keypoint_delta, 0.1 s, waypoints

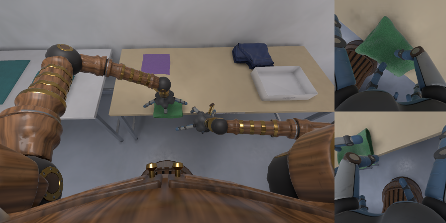R 192 848 383, -22 84 50, 39 55 -74, 91, tips 0 -55 179, 146 0 157, 0 55 179, -146 0 157. L -13 839 488, 3 99 12, -6 -12 99, 40, tips 0 30 179, 146 0 158, 0 -29 179, -145 0 158. Base. Camera 1703, 0 89 47, 100 0 0

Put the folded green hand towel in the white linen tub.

R500499500504504498499498503t500500500i501500499m500500500r500500500 L488496493499498511501501493t500505500i500500500m500494500r498500498 B500500500
